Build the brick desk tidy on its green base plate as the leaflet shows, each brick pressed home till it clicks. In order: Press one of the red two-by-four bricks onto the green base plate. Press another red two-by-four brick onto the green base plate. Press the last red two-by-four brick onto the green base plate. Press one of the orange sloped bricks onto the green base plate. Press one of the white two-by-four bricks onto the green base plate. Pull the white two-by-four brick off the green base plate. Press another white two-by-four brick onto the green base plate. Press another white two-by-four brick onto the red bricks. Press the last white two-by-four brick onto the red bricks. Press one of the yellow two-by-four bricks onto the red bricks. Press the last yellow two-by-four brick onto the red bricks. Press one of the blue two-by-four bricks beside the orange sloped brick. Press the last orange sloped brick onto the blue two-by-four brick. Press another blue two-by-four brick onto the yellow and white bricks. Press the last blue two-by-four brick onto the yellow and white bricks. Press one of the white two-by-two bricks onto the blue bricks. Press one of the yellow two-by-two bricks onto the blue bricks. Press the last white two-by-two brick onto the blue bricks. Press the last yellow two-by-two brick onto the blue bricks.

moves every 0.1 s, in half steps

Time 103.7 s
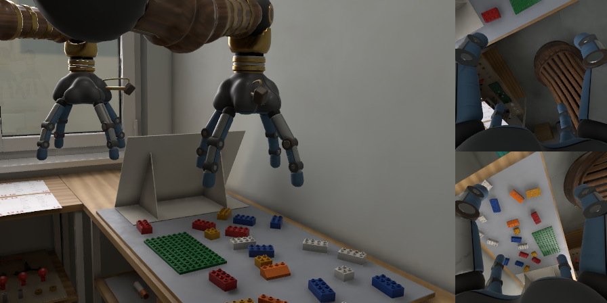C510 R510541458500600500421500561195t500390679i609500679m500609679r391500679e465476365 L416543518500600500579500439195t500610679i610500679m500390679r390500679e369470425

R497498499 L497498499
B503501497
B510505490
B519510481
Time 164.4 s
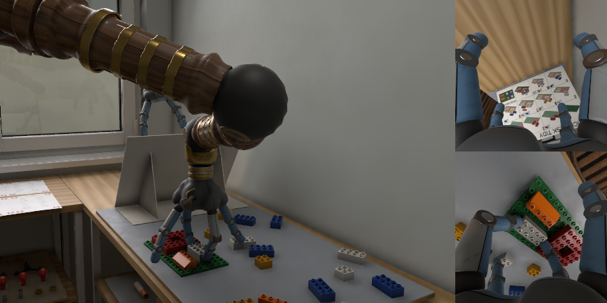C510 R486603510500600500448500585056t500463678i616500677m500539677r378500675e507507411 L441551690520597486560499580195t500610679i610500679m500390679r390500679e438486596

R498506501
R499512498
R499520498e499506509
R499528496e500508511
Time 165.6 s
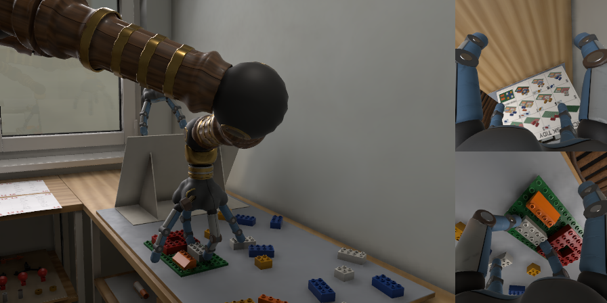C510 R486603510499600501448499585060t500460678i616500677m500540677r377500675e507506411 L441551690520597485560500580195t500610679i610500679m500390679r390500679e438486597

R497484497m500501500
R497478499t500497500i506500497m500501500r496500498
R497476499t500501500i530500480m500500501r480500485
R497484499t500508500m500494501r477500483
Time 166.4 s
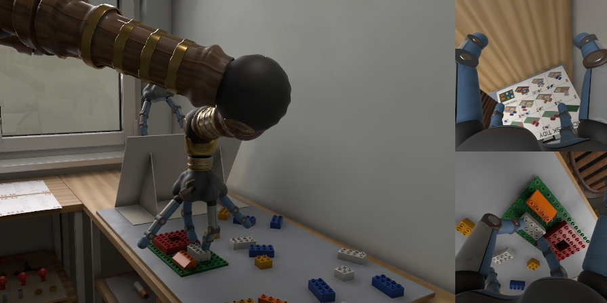C510 R486598510500600500448500585038t500472678i646500657m500530679r356500659e508503411 L441551690520597485560500580195t500610679i610500679m500390679r390500679e438486596

R497508499t500504498i499500501m500492497r499500499
R497512499t500515492i494500506m500477487r502500502
R499520498t500523486i493500506m500467478r506500505
R497528499t500522487i492500506m500469479r508500507
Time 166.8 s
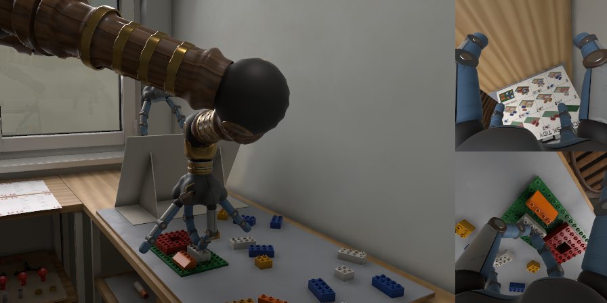C510 R486601510500600500448500585000t500490671i642500661m500506668r359500662e507505411 L441551690520597485560499580195t500610679i610500679m500390679r390500679e438486596

R497528499t500512493i492500506m500484490r509500507
R496520501t500485509i507500494m500517512r492500493
R496518501t500491506i507500494m500510508r491500492
Rt500488508i508500493m500516511r493500494
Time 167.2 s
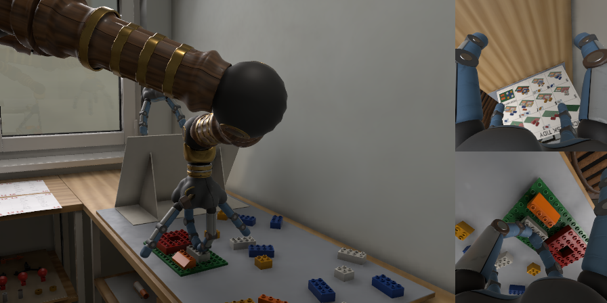C510 R486602510501600499448501585000t500489672i642500661m500507670r359500662e507506412 L441551690520597486560499580195t500610679i610500679m500390679r390500679e438486596

Rt500488508i504500497m500516510r495500496
Rt500487508m500519511
Rt500486507m500522512
Rm500525513
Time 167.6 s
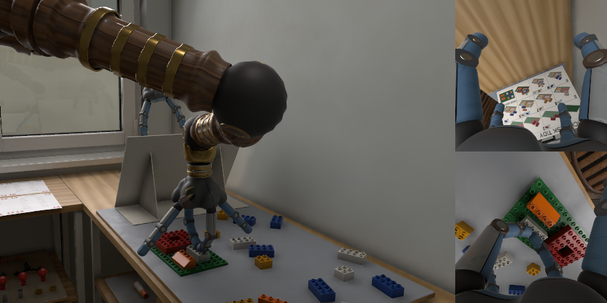C510 R486602510501600500448501585000t500489672i646500657m500506670r354500657e507506412 L441551690520597485560499580195t500610679i610500679m500390679r390500679e438486597

R498526501m500529514
R496530501t500486508m500533516
Rt500486508m500536517
Rt500485508m500540517
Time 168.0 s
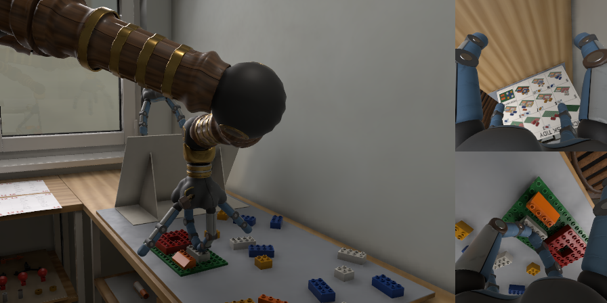C510 R486602511501600500448501585000t500487671i646500657m500506670r354500657e507506412 L441551690520597486560499580195t500610679i610500679m500390679r390500679e438486597

Rm500543518
Rm500547519
R498530501m500551519
R498534501t500486508m500553519
R498538501t500487508m500555519
R498540501m500558519
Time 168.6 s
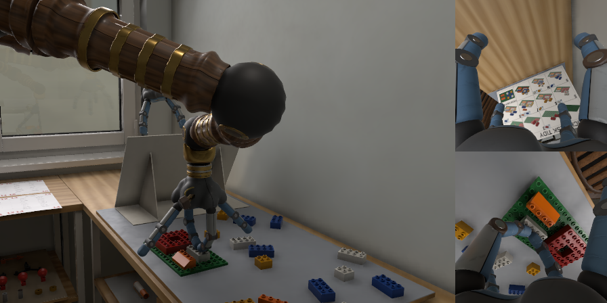C510 R486602511501600500448500585000t500487671i646500657m500506670r354500657e507506412 L441551690520597486560499580195t500610679i610500679m500390679r390500679e438486597

Rm500560519
Rt500488508m500562519
Rt500488507m500563519
R496538501t500486507m500565518
R496528501t500484506m500566518
R496514501m500566518
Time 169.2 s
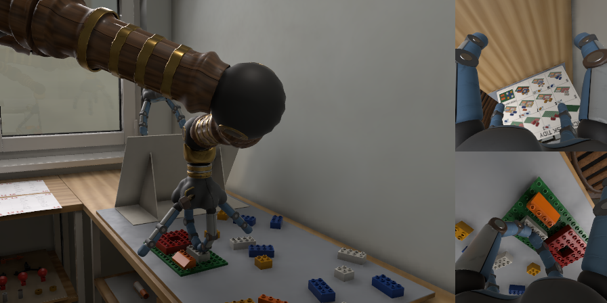C510 R486602510501600500448500585001t500486670i646500657m500507670r354500657e507506412 L441551690520597485560499580195t500610679i610500679m500390679r390500679e438486597

R495498504t500485506e502496506
R493486505e505488507
R494474502498502501500t500499502
R494464500498506501500t500504503m500527504
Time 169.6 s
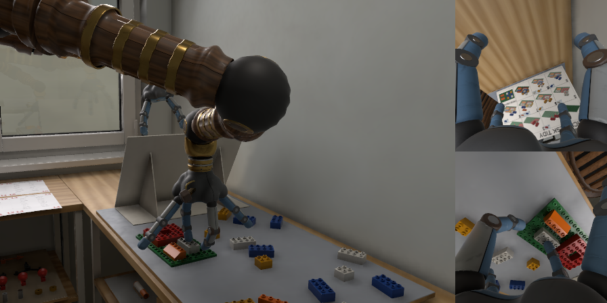C510 R486598511500600500449499586072t500472677i646500657m500564688r354500657e508504411 L441551690520597485560500580195t500610679i610500679m500390679r390500679e438486597

R494454502500524500500m500482498
R494462502501544502500t500499500m500489498
R495480504503552501500t500507495i497500502m500517495r503500503
R496496506503552501500t500496500i499500500m500485495r501500500e490528495
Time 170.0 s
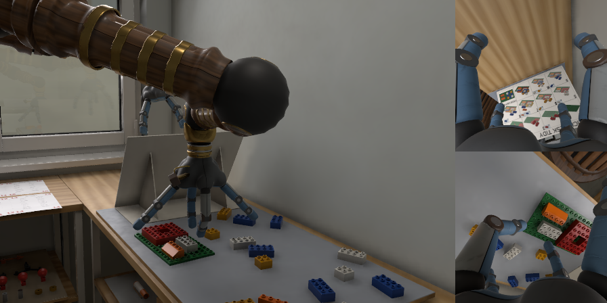C510 R485590512499600502475498597065t500476677i645500658m500561686r354500658e507505410 L441551690520597485560499580195t500610679i610500679m500390679r390500679e438486596

R494502506501554504500t500495502i501500499m500469493r500500499
R494504506501554504500r498500498
R496502506501554502500
R495502504501554502500
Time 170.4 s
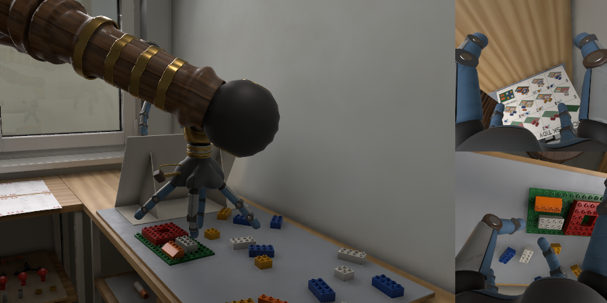C510 R484590513498600503517497599041t500471679i646500657m500532680r354500657e503513409 L441551690520597485560500580195t500610679i610500679m500390679r390500679e438486596

R493502505501552504500e484534497
R494502506501552504500e485532499
R494502506501554504500m500499500e481536500
R496504506501554504500e478538499
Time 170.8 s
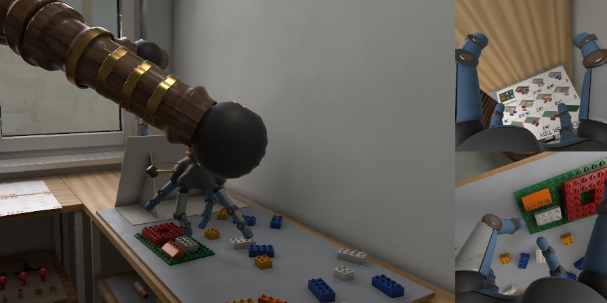C510 R483591515496600505555498583039t500471679i646500657m500530679r354500657e499521408 L441551690520597485560499580195t500610679i610500679m500390679r390500679e438486596

R496508506501552504500
R493514505501550504500
R494528502499540504500
R496536501499526503500
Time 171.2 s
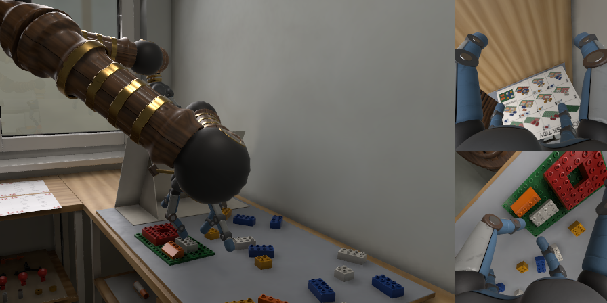C510 R482595516495600507582500557039t500471679i646500657m500529679r354500657e493530407 L441551690520597485560499580195t500610679i610500679m500390679r390500679e438486596

R498524501500512500500
hold
hold
R493484509
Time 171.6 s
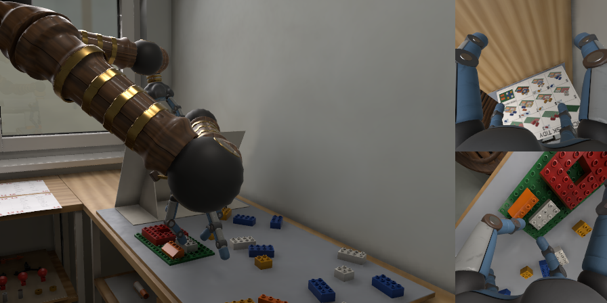C510 R482598517495600507585500553039t500471679i646500657m500529679r354500657e492532407 L441551690520597485560500580195t500610679i610500679m500390679r390500679e438486596

R485474522
R470484547503498501500e513502548
R457502564505498502500e508512563
R462518554503498501500
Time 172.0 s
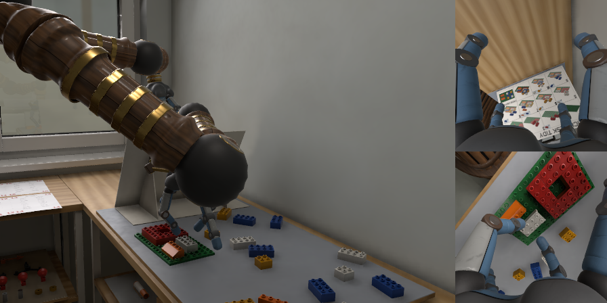C510 R477595526494599509585500553039t500471679i646500657m500529679r354500657e494533417 L441551690520597486560499580195t500610679i610500679m500390679r390500679e438486596

R475526532502498499500
R488518513
hold
R499500498
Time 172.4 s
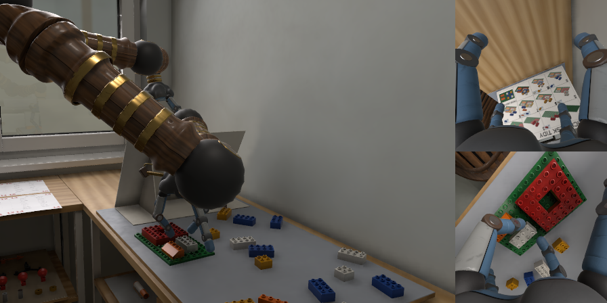C510 R473599531494599509584500554039t500471679i646500657m500529679r354500657e493536421 L441551690520597485560500580195t500610679i610500679m500390679r390500679e438486596

hold
R499502498
R499512498
R499524498501500502500
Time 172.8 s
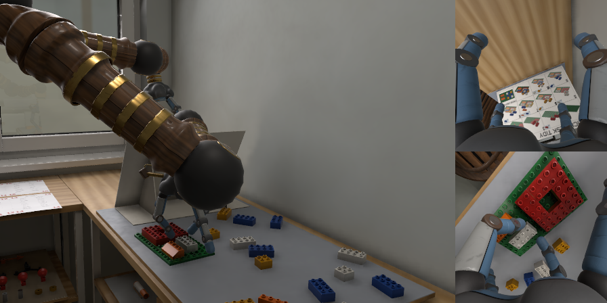C510 R473600531494599510584500554039t500471679i646500657m500529679r354500657e492536421 L441551690520597485560500580195t500610679i610500679m500390679r390500679e438486596

R499524498
R499516498t500503500m500497500
Rt500505500m500494500
Rt500505500
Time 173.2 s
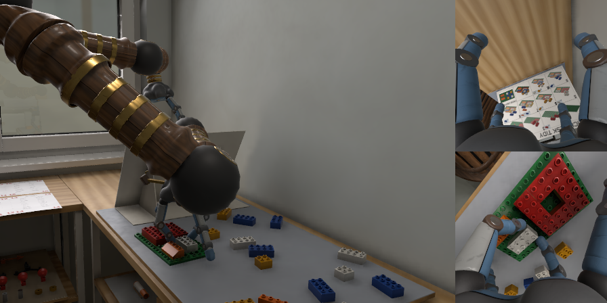C510 R473604531493599510584500554034t500474679i646500657m500527679r354500657e491538420 L441551690520597485560500580195t500610679i610500679m500390679r390500679e438486596

Rt500505500m500494500
R501500496t500502499i499500501m500495498r501500501
R507500485t500511493i495500504m500482489r506500505
R515500476t500520488i493500506m499470481r507500506
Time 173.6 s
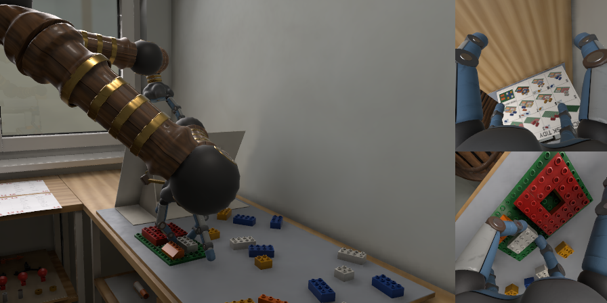C510 R474604530494599510584500554027t500477678i645500659m500523679r355500658e491537419 L441551690520597485560500580195t500610679i610500679m500390679r390500679e438486596

R521498469t500521487i492500506m500471481r508500506
R522498467t500524485i492500506m500467477r508500506e505486471
R520498467t500524484i492500506m500465476r508500506
R518498472t500525485i492500505r508500505
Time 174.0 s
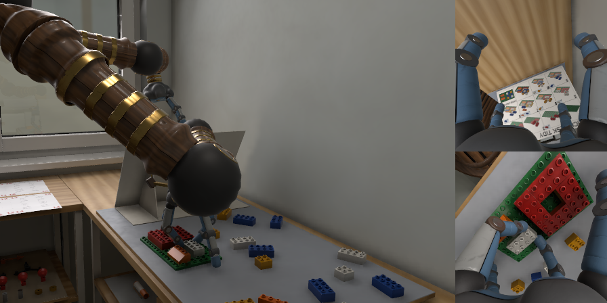C510 R479604523493599510584500554025t500478677i635500666m500522678r365500666e491535412 L441551690520597485560500580195t500610679i610500679m500390679r390500679e438486596

R512496481i492500505r508500505
R507492489i492500505r508500505
R501486496i492500505r508500505
R499480498t500525484i491500505r509500505
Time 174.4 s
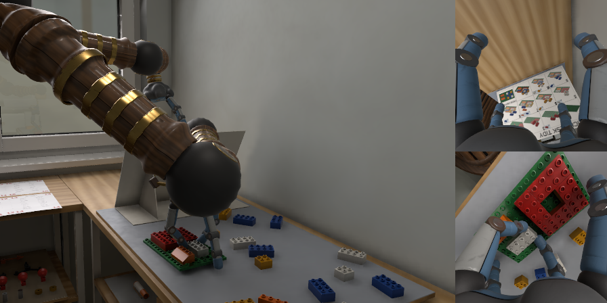C510 R481603520493599510584500554025t500478678i625500673m500522678r375500672e491534409 L441551690520597485560500580195t500610679i610500679m500390679r390500679e438486596

R498486501i493500504r508500504
R498492501
R497496499i496500501r504500502
hold
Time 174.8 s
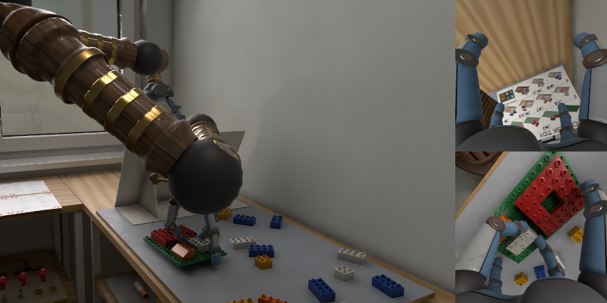C510 R481601520494599510584500554025t500478678i618500676m500522678r383500676e492534409 L441551690520597485560500580195t500610679i610500679m500390679r390500679e438486596

hold
hold
R499508498
R499516498
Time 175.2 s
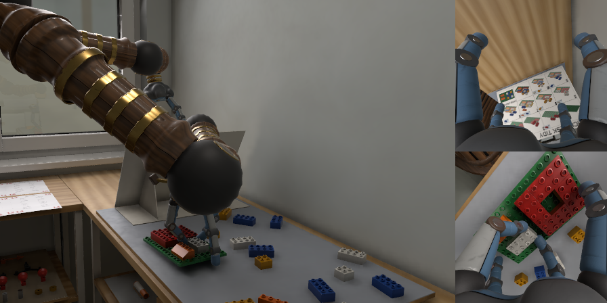C510 R481602520494599510584500554025t500478678i616500676m500522678r384500677e491534409 L441551690520597485560500580195t500610679i610500679m500390679r390500679e438486596

R497516499
R497510499501500497500
R497504497507500489500
R494500494512500481500
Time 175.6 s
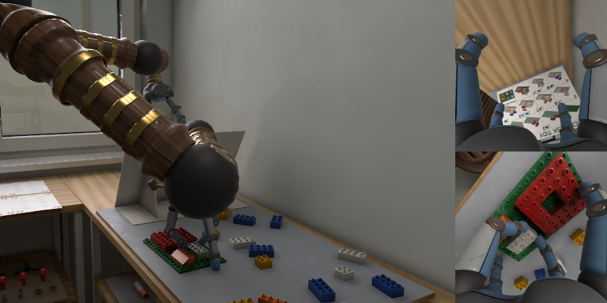C510 R481604520497599512584496554025t500479677i616500676m500523678r384500677e490535408 L441551690520597485560500580195t500610679i610500679m500390679r390500679e438486596

R491500493515500478500t500524485i499500501m501464475
R491500493515498476500t500522486m501462473e485502469
R491498493515500476500t500520488m502460472e486502471
R492500494515500476500e484506472
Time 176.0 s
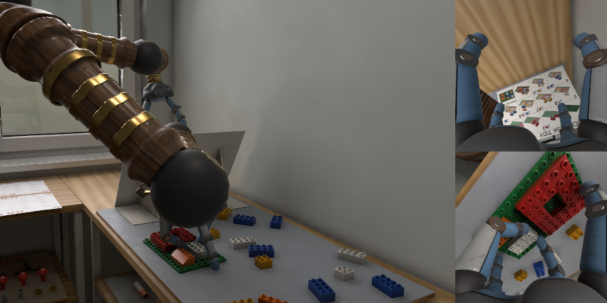C510 R480604519513597522582477553024t500482675i617501676m499526680r384500677e486536401 L441551690520597485560500580195t500610679i610500679m500390679r390500679e438486597

R494502496509500484500
R497500497t500518489m502458469
hold
hold
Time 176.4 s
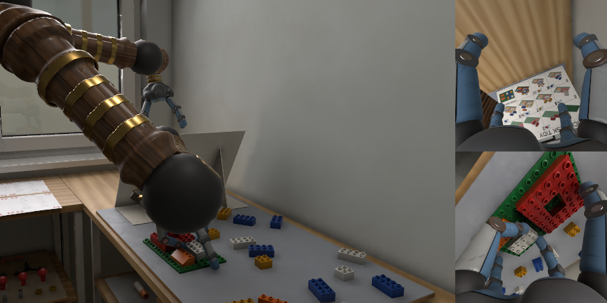C510 R479604519519595526580470551024t500481675i616500677m499525680r384500677e485537399 L441551690520597485560500580195t500610679i610500679m500390679r390500679e438486597

R502500499494498508500
R505498502490498519500
R506496504486500520500
R506494504488500519500m502460472
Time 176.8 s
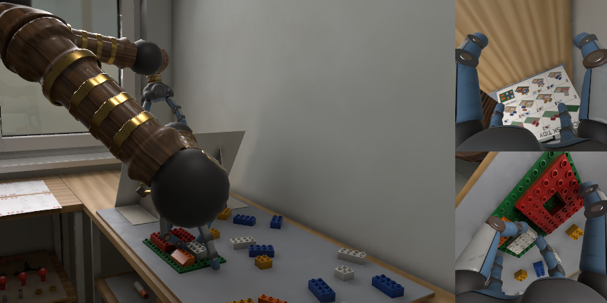C510 R480603520509598519583482553025t500479677i616500677m500523678r384500677e487536403 L441551690520597486560499580195t500610679i610500679m500390679r390500679e438486596

R506490504489500517500t500522487m502462474
R503484503490500514500t500524486m501464475
R503484501492500513500
R503486501491500512500t500525484m499465475
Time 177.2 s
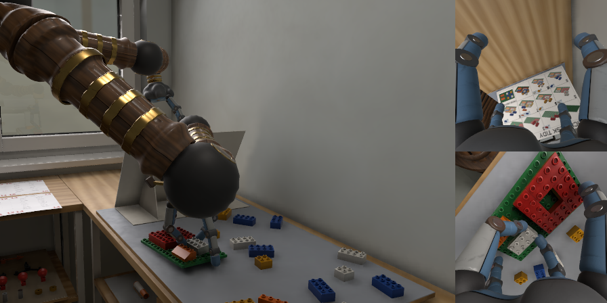C510 R481601520497599512584496554025t500477678i616500677m502521677r384500677e490534408 L441551690520597486560499580195t500610679i610500679m500390679r390500679e438486596

R500490500
R500494500499500503500
hold
R497498499
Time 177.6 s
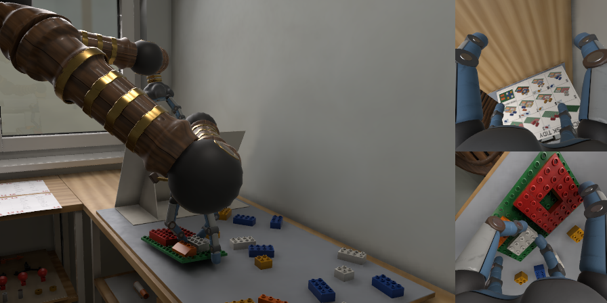C510 R481600520494599509584500554025t500477678i616500677m501521677r384500677e492534409 L441551690520597485560500580195t500610679i610500679m500390679r390500679e438486596

hold
hold
Rm498465476
R497502497504500494500
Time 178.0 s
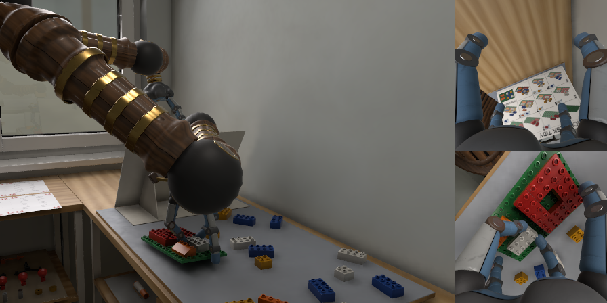C510 R481600520494599510584499554025t500477678i616500677m501521677r384500677e491534410 L441551690520597485560500580195t500610679i610500679m500390679r390500679e438486596

R494510496510500486500
R491514493514500478500e486506471
R491514493515500478500
R491512493515500478500
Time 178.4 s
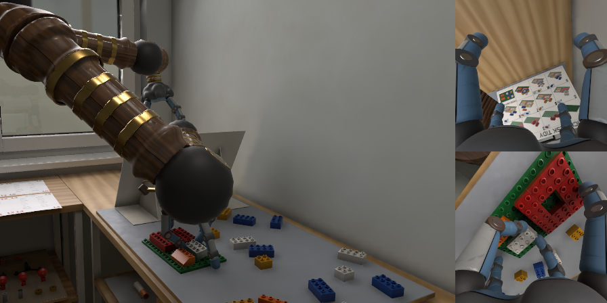C510 R480603520510598520582481553024t500478677i616500677m500522677r384500677e488535403 L441551690520597485560500580195t500610679i610500679m500390679r390500679e438486596

R489508493517500475500
R489506493518500472500
R489506493518500472500
R491506493518500472500t500521487m500462473
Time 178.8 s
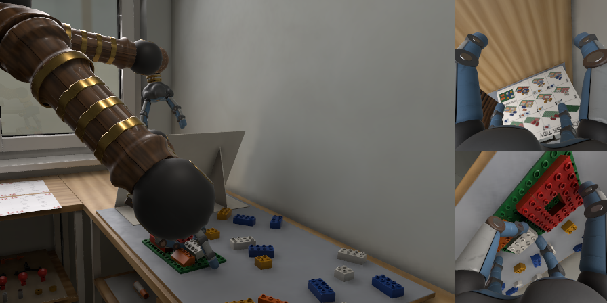C510 R479603519529590532576458549024t500480676i616500677m499524679r384500677e482538395 L441551690520597485560500580195t500610679i610500679m500390679r390500679e438486597

R491506493518500472500e475510473
R492508494514500480500
hold
R497506499501500497500t500519489
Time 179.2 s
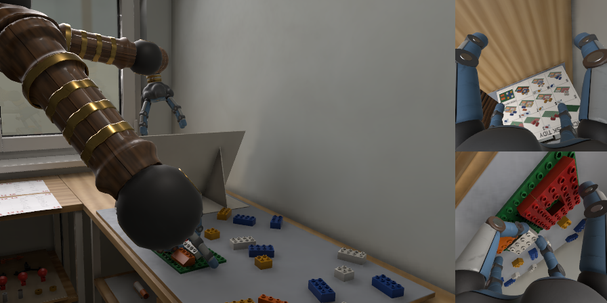C510 R478603518539583539570445545024t500481675i616500677m499525679r384500677e478539390 L441551690520597485560500580195t500610679i610500679m500390679r390500679e438486597

R500506500
hold
R500504500
R500498500m501460472
R500492500t500519489m501459471
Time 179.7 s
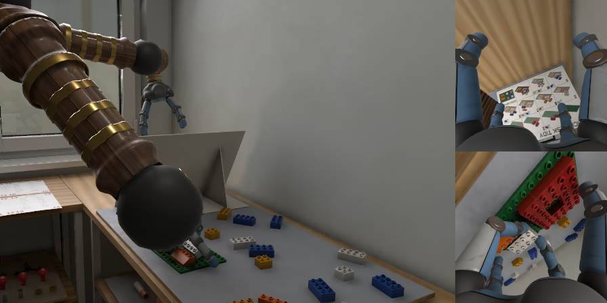C510 R478602518539583539570445546025t500480676i616500677m500524678r384500677e478540390 L441551690520597485560500580195t500610679i610500679m500390679r390500679e438486597

R502488499499500503500
R504482501494502508500t500522487m500462472
R505478502489502517500
R503484503489500517500
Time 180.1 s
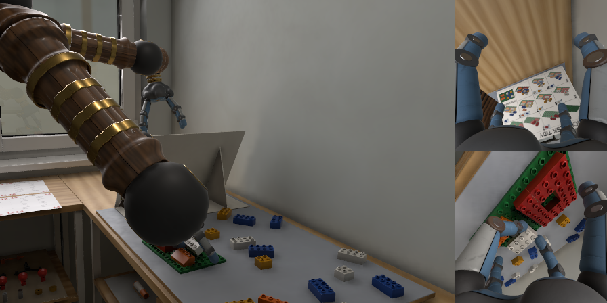C510 R479599519534587535574452547025t500477678i616500677m500522677r384500677e481539393 L441551690520597486560499580195t500610679i610500679m500390679r390500679e438486597

R503492501t500524485m500464474
hold
hold
hold
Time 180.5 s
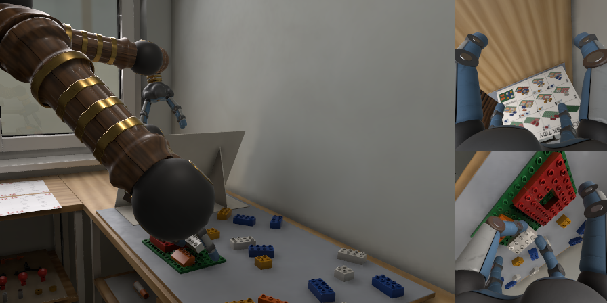C510 R479598519531589533576456548025t500477678i616500677m500521677r384500677e482538394 L441551690520597485560500580195t500610679i610500679m500390679r390500679e438486596

R501476496499502503500
R509454490498506507500
R530462470494518519500e505486490
R550482450489532529500e498490482
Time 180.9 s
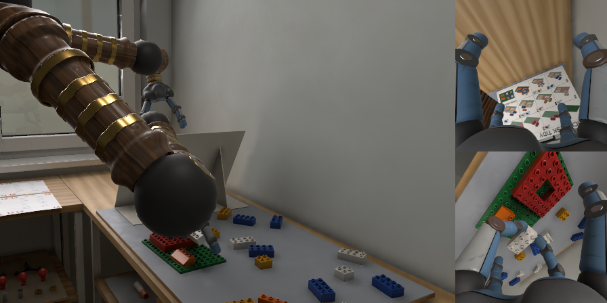C510 R482592516526592529582463544025t500477678i616500677m500521677r384500677e483536393 L441551690520597485560500580195t500610679i610500679m500390679r390500679e438486596

R558496441487540534500e495496485
R560506441484542533500
R560518443482540532500
R555532446482538528500
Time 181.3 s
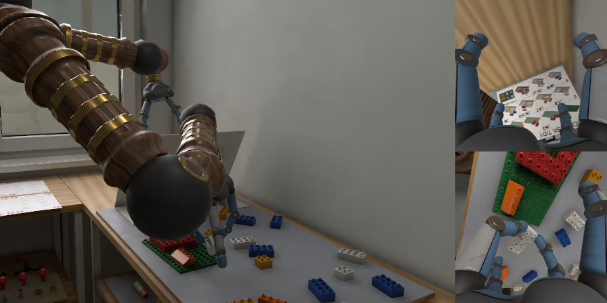C510 R495594502508599513598490519025t500477678i616500677m500521677r384500677e481536390 L441551690520597486560499580195t500610679i610500679m500390679r390500679e438486596

R537544461485528518500
R518546479491514510500t500525484m500465475e497508510
R506528492e500502506
R499508498499502498500e504500505
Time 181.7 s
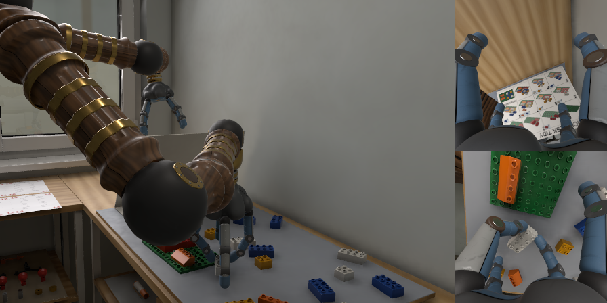C510 R500602496499600505600501505025t500477678i616500677m500522677r384500677e479538390 L441551690520597486560499580195t500610679i610500679m500390679r390500679e438486596

Re504500505
hold
hold
hold
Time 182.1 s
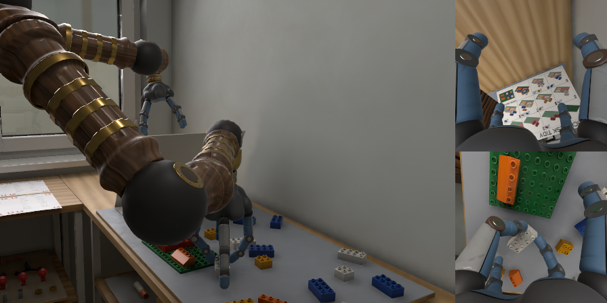C510 R500602496500600505600500505025t500477678i616500677m500522677r384500677e479538390 L441551690520597485560499580195t500610679i610500679m500390679r390500679e438486596

R500508500
R500516500
R499516498
R497510499t500519489m499473483
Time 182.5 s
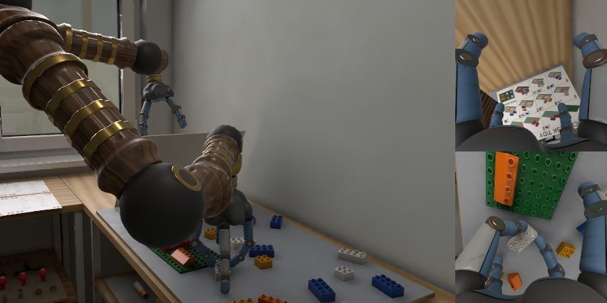C510 R500605496500600505600500505025t500477678i616500677m500522677r384500677e479539390 L441551690520597485560500580195t500610679i610500679m500390679r390500679e438486596

R497506499t500507497m500490495
Rt500499500m500501500
Rt500499500
R499496498t500498500m500501500
R497476499t500498500m500501500
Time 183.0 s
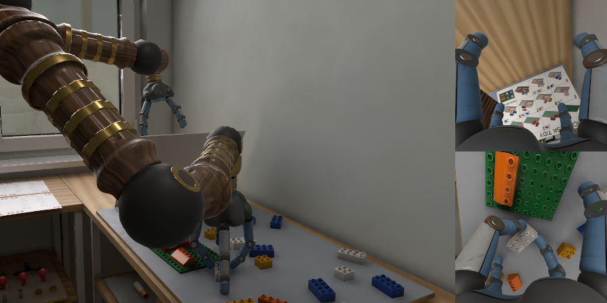C510 R500606496500600505600500505030t500475679i616500677m500524678r384500677e478539390 L441551690520597485560499580195t500610679i610500679m500390679r390500679e438486596

R499454504500498500500t500496500i506500497m500504500r494500497
R511440530497492499500t500495500i516500491m500506500r483500491
R521440560497488499500t500498500i520500488m500504500r478500486e563468569
R531462589496484499500t500494500i520500487m500508501r482500489e570466596
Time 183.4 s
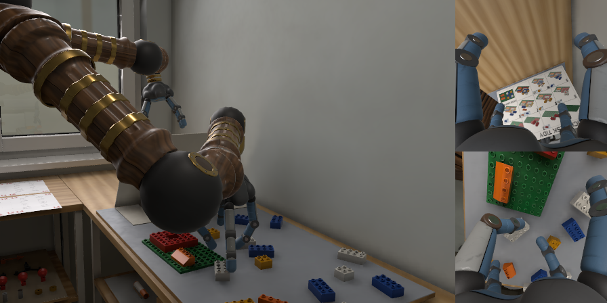C510 R503594503500600504599500510039t500470679i629500670m500529678r370500669e486535398 L441551690520597486560499580195t500610679i610500679m500390679r390500679e438486596

R539486605496480499500t500489500i515500489m500512501r486500490e566468615
R542500612496478499500t500485501m500516501r491500493e554470621
R541508609497478499500t500489500i506500496e542472619
R528524579499482498500e523486588
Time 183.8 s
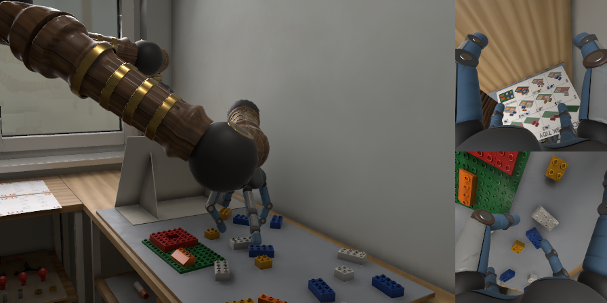C510 R512593527499600500597501526068t500456679i644500659m500543679r356500659e499527423 L441551690520597486560499580195t500610679i610500679m500390679r390500679e438486596

R515538543501490497500r499500499e505502551
R506530517r499500499
hold
R501500496501500497500
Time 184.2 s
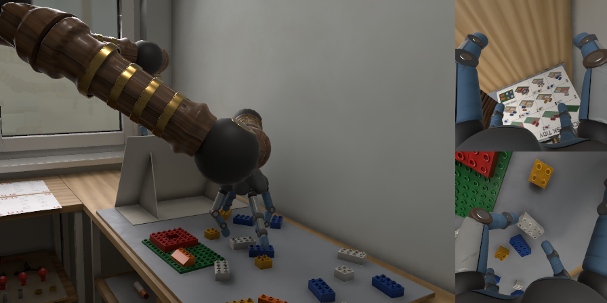C510 R514599533499600500595501530072t500454679i646500658m500546679r354500658e499528430 L441551690520597486560499580195t500610679i610500679m500390679r390500679e438486596

hold
hold
hold
R497516497
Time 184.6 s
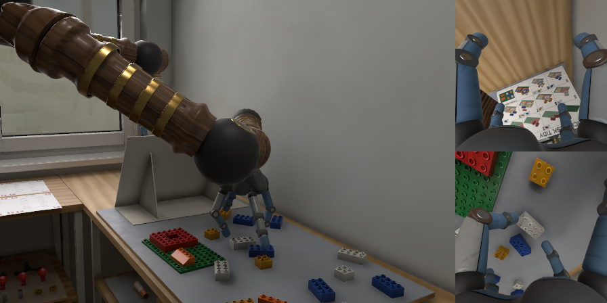C510 R514600533500600500595500530072t500454679i646500658m500546679r354500658e499528430 L441551690520597485560500580195t500610679i610500679m500390679r390500679e438486596

R496532495
R496530495
R497516497t500502500m500496499
Rt500504500m500494499
